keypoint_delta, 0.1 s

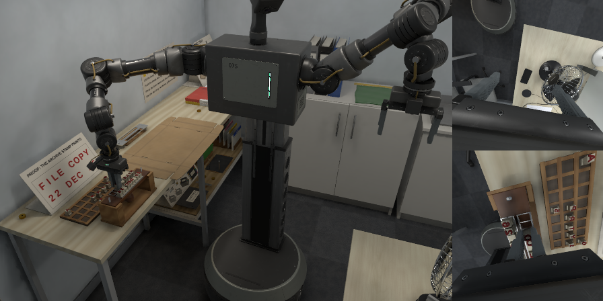R -444 850 1147, 0 100 0, -93 0 37, 15. L 464 474 845, 0 100 0, 91 0 -41, 110. Base. Camera 976, -1 52 85, 100 2 0

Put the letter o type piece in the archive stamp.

R500506500493500502506500497 L500500500 B500500500
